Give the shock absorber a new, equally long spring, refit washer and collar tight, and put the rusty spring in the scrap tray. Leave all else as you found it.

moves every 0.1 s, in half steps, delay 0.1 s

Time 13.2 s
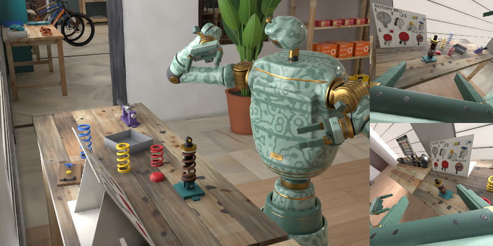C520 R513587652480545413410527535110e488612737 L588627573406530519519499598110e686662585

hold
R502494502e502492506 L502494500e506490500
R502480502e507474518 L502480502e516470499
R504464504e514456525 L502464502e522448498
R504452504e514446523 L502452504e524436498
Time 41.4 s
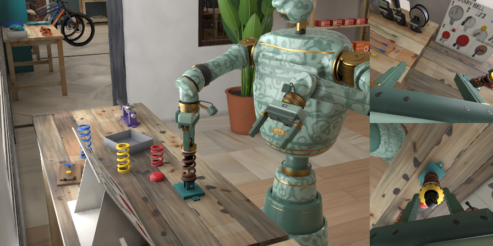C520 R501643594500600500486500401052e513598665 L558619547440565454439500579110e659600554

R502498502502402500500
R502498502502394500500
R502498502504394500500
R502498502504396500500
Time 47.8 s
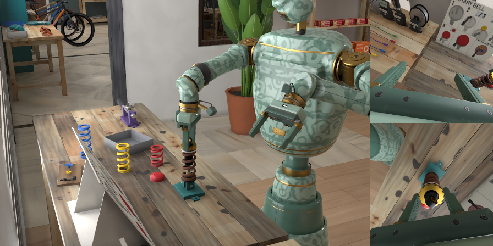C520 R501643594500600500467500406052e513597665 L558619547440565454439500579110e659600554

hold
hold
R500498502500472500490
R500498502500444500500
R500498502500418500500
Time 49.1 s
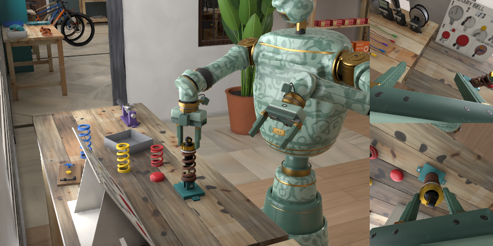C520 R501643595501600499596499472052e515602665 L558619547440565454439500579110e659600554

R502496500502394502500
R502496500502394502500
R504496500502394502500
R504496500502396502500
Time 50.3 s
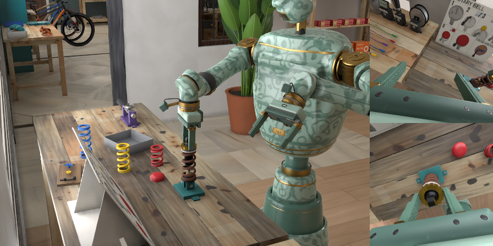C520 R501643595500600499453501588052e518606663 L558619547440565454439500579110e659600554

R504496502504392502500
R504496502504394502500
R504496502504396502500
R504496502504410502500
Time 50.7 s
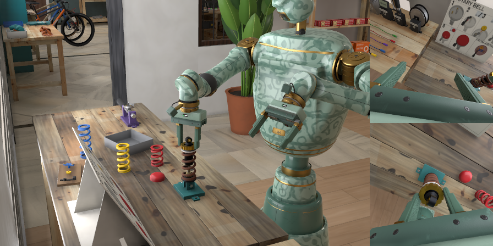C520 R501643594501600499404501529052e519606663 L558619547440565454439500579110e659600554

R504496502502432502510
R502496502502460502500
hold
R500498502500498502500
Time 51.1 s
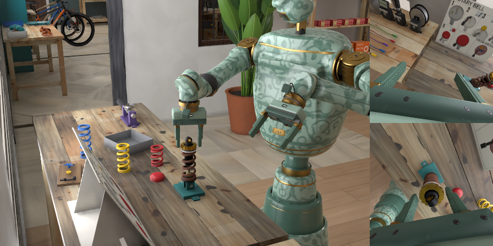C520 R501642595501600500401501487062e519606662 L558619547440565454439500579110e659600554

R500500502500504502500
R500500502500528500500
R502498500498554500500
R500498500498580500500
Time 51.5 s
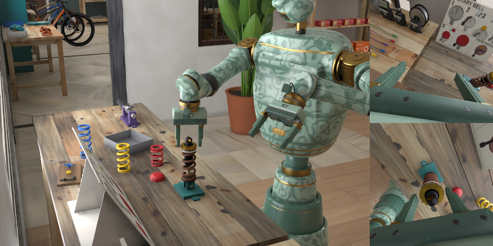C520 R501642595500600500400500501062e519606662 L558619547440565454439500579110e659600554

R500498500498596500500
R500500502498604500500
R502500502498604500500
R502498502498606500500
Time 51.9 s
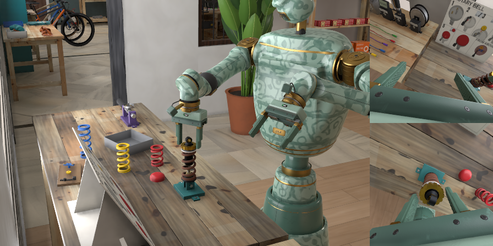C520 R501642595500600500425500566062e518605663 L558619547440565454439500579110e659600554

R500498500498606500500
R500500500498606500500e500498498
R500500502498606500500
R502500502498606500500
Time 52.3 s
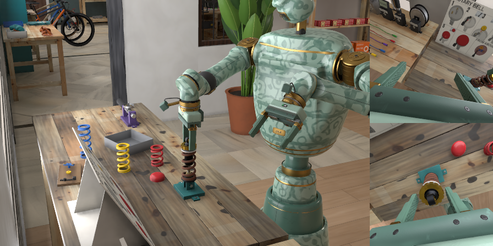C520 R501642594500600499493501600062e518605663 L558619547440565454439500579110e659600554

R500498502500606500500
R500498502500604500500
R502498500498606500500
R502500500498606500500
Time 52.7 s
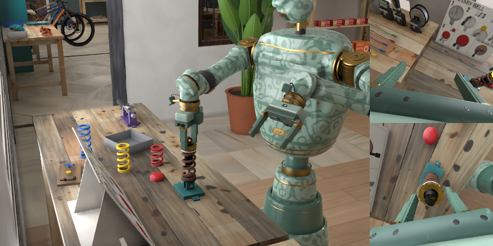C520 R501642595500600500565500576062e517603663 L558619547440565454439500579110e659600554

R500500502498606500500
R500500502498606500500
R500498502498606500500
R500498500498604500500
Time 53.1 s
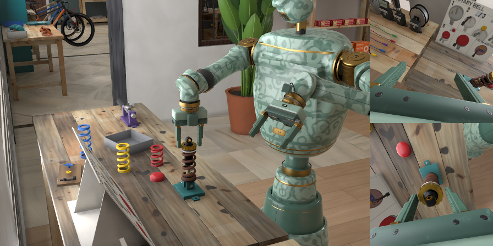C520 R501642595500600500600500507062e515602664 L558619547440565454439500579110e659600554

R500498500498604500500
R502500502498606500500
R502500502498606500500
R500498502498606500500
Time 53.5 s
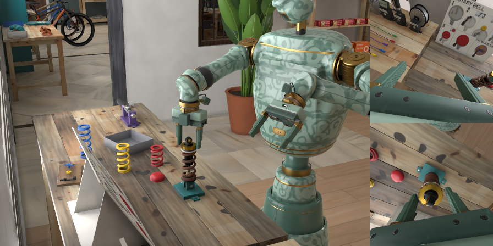C520 R501642595500600500576500435062e514600665 L558619547440565454439500579110e659600554

R500498502498604500500
R500500502498604500500
R500498500498602500500
R500498500498588500500e500496498
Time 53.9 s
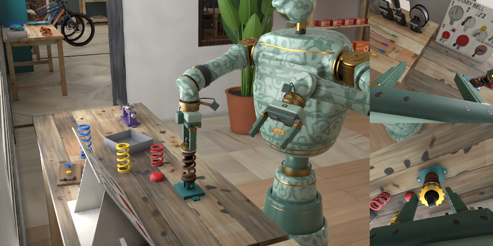C520 R501642595500600500509500400062e513598665 L558619547440565454439500579110e659600554

R502498500500568500500
R502500502500540500500
hold
hold
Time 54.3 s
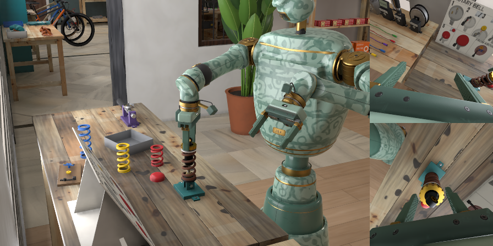C520 R501642595500600500467500405062e513597665 L558619547440565454439500579110e659599554

R500500500500500500484
hold
hold
hold
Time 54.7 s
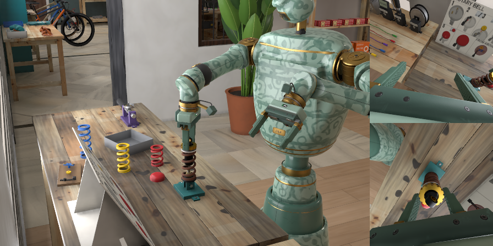C520 R501642594500600500467500406052e513597665 L558619547440565454439500579110e659599554

hold
R502498502500500500490
hold
hold
R502498502500472500500
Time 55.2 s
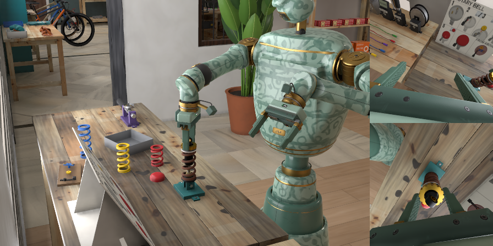C520 R501642594500600500467500406052e513597665 L558619547440565454439500579110e659599554

R502498502500444500500
R502498502502418500500
R502498502502404500500
R502498502502396500500
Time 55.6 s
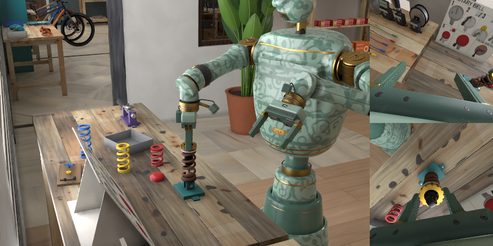C520 R501642595500600499511499401052e514599665 L558619547440565454439500579110e659599554

R502498502504396500500
R502498502504398500500
R502498502504396500500
R502498500504396502500
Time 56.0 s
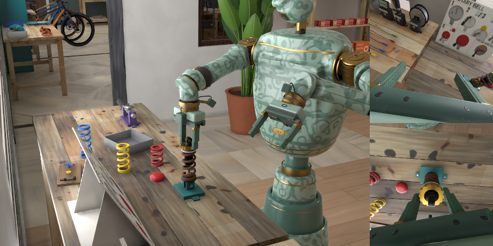C520 R501642595501600499577499436052e514601665 L558619547440565454439500579110e659599554

R502496500504398502500
R502496500502398502500
R502496500502396502500
R502496500502396502500
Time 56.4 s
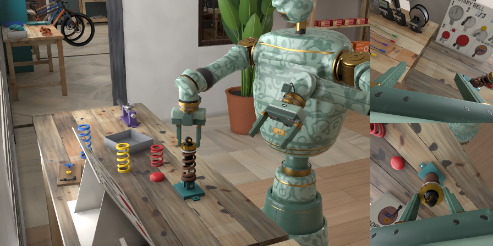C520 R501642595501600500600499497052e515602664 L558619547440565454439500579110e659599554

R504496500502396502500
R504496500502396500500
R504496500502396500500
R504496500502396500500
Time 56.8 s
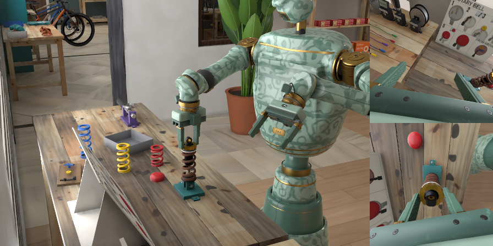C520 R501642595500600500567500574052e517603664 L558619547440565454439500579110e659599554

R504496500502396500500
R504496500502396498500
R504496500504398498500
R504496502504396500500
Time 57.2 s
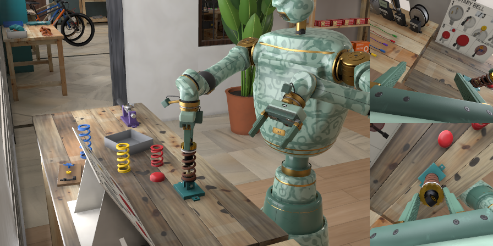C520 R501642595500600499497501600052e517605663 L558619547440565454439500579110e659599554

R504496502504396500500
R504496502504398500500
R504496502504396502500
R504496502504396502500
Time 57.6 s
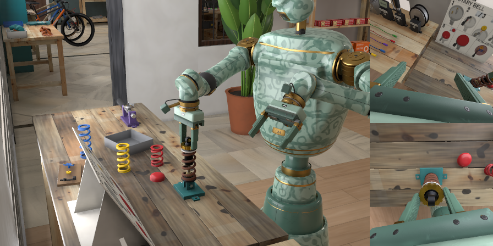C520 R501642595500600499429501570052e518606663 L558619547440565454439500579110e659599554

R504496502504400502500
R504494502504414502500
R502494502502430502500
R502492502500458500500
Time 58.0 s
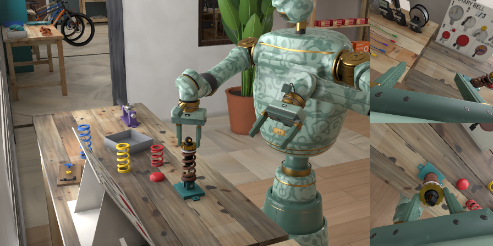C520 R501642595500600500400500510052e519606662 L558619547440565454439500579110e659599554

R502492502
hold
R500496500
hold
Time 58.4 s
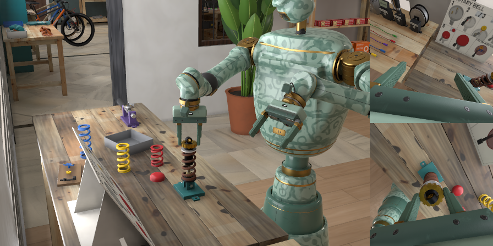C520 R501641595500600499400500497052e519605662 L558619547440565454439500579110e659599554

hold
R500484502
R500466502
R500450502
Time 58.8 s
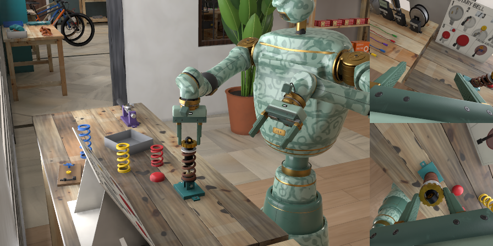C520 R501639595500600499400500498052e518604662 L558619547440565454439500579110e659599554

R501444508e478458506
R502462534502504500500e452470537
R502488562502508500500e435488569
R504522584500514498500e428506591
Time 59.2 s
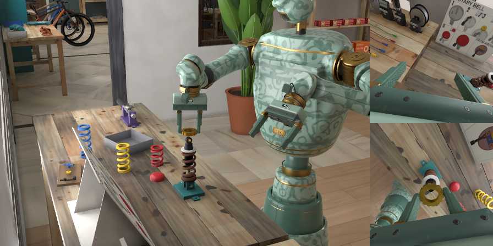C520 R501630599499600499400499499052e510598669 L558619547440565454439500579110e659600554

R507548596502518496500e439526600
R508572592502518496500e456546593
R505584578502518496500
R505594566502518498500
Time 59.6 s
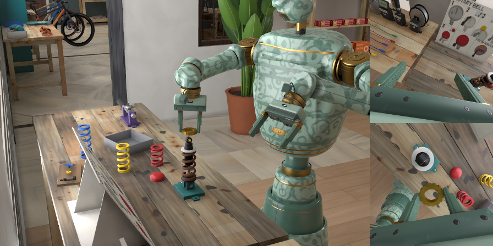C520 R502640617499600499401499511052e500607689 L558619547440565454439500579110e659600554

R504598560500518498500
R506600556500518500500
R506600552500518500500
R503600546500518500500
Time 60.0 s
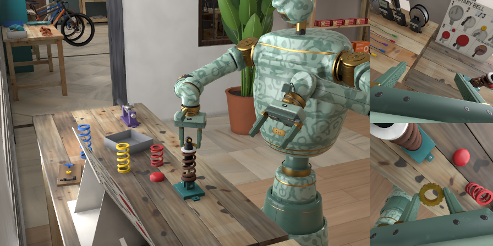C520 R502659628500600500403500523052e500618699 L558619547440565454439500579110e659600554

R503598542500516500500e527560546
R502582528500510500500
R503560514
R502536506
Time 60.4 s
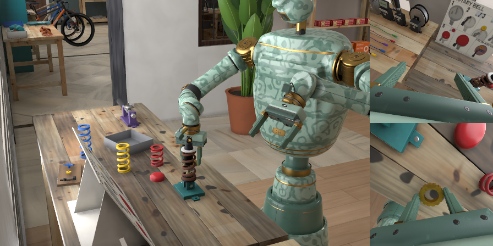C520 R503681637500600500406500534052e506631708 L558619547440565454439500579110e659600554

R502520502498500500518
R500508500
hold
hold
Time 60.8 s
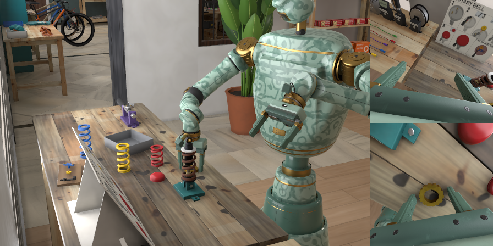C520 R503685637500600500406500534070e507632709 L558619547440565454439500579110e659600554

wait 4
R500500500
hold
hold
R502484500500500500508
R502464498498500502500
R507444489490502507500
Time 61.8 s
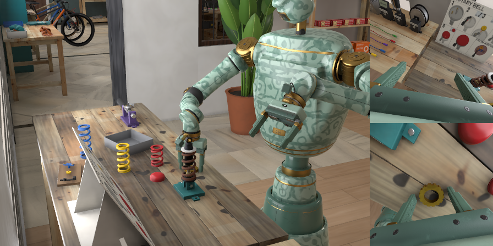C520 R503684637500600500406500534076e507632709 L558619547440565454439500579110e659600554

R517430481481502511500
R524426472473502516500
R528428464469502516500
R523430456469502516500e504502494
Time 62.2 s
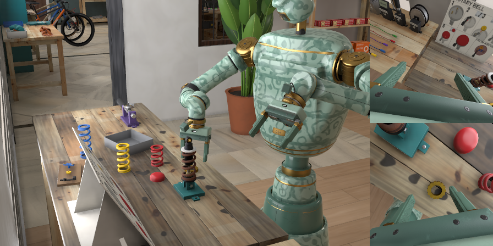C520 R507668632490598484407496536078e504628711 L558619547440565454439500579110e659600554

R517432449469502516500
R506434443467502514500
R498436438465502514500
R487440435465502512500
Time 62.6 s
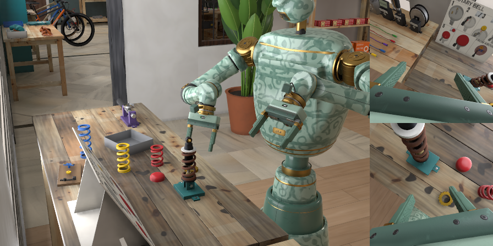C520 R509654621479590462408495539078e505628707 L558619547440565454439500579110e659599554

R483444431465500512500
R479448429465500512500
R477450429465500510500
R475458432466500508500
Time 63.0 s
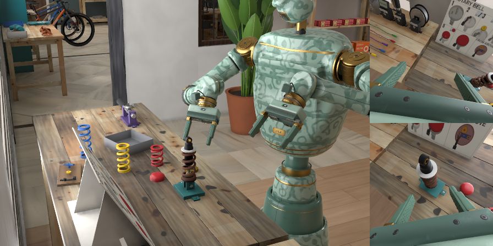C520 R505642606471575441409497541078e506629702 L558619547440565454439500579110e659600554

R475466436468500508500e513510481
R481486453480500505500e513512485
R490504473490498503500
R495508488
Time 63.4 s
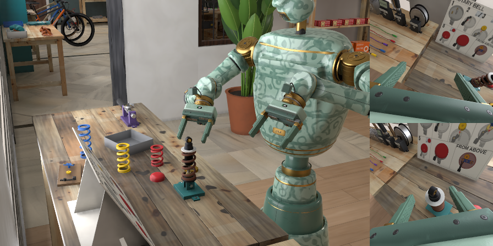C520 R501637594468563429409500541078e509631699 L558619547440565454439500579110e659600554

hold
hold
hold
R498506500500500500486
R496514500
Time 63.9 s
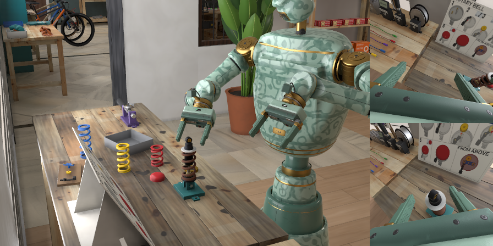C520 R500638593468562428408500540078e509631699 L558619547440565454439500579110e659600554

R496518500500502500500
R496516500
R498514500
R498512502
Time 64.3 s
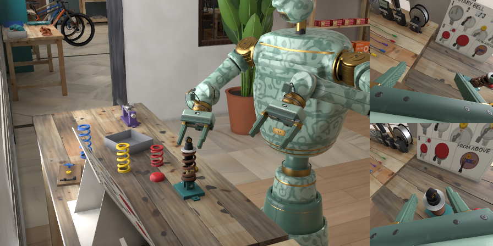C520 R499642593468562428409500541064e509632700 L558619547440565454439500579110e659600554

hold
hold
R502500500
R502500500500500500484
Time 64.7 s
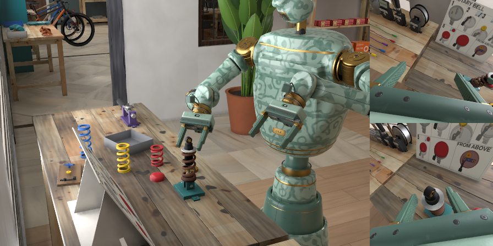C520 R499643593468562428409500541064e510633700 L558619547440565454439500579110e659600554

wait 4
R502498502500500500497
hold
hold
R500484500 L489496511500500500478
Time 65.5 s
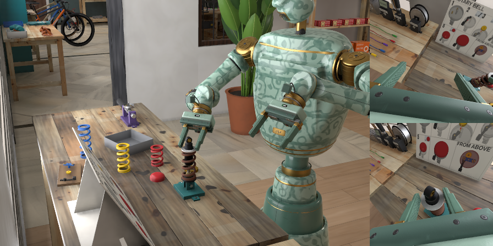C520 R499643593468562428409500541051e510633700 L558619547440565454439500579110e659600554

R500468500 L474494524498502500500
R500450500 L449492542498508500500
R500438502 L428490557498514502500
R499440510 L418492566498518502500
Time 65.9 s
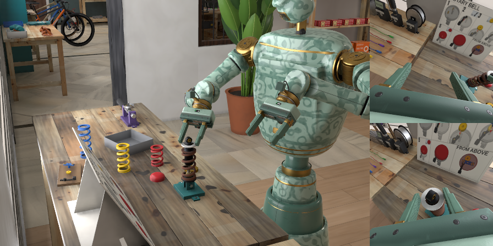C520 R499636593468562428409500541051e507629698 L550618553438565455442500581088e647601554

R500450522500502500500 L414494568498520502500
R497480550500506500500e492504531 L415496570498520502500
R495512577500510500500 L415500572500520502500
R494538591500514500500 L413504572500520504500
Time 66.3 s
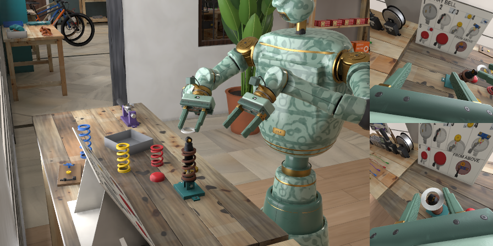C520 R499628600466562429410500543051e505628704 L532617567432564464454500589088e629603558

R493554597500516500500 L413508572498520504500
R495564597500516500500 L417518570498522504500
R494564593500516500500 L420528568498522504500
R494566591500516500500e527516600 L426542563498520504500
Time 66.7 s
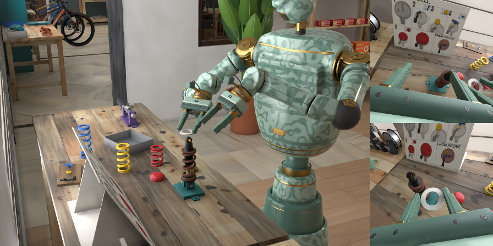C520 R498640621458561433415500553051e507633725 L513620581426562474467500595088e614605565

R494568591500516500500e531508600 L432556557500520504500
R496572590500516498500e529500596 L447572546500520504500
R496572588502516500500e528492590 L464580533500516502500
R496576584502516500500e530488584 L481570517500510502500
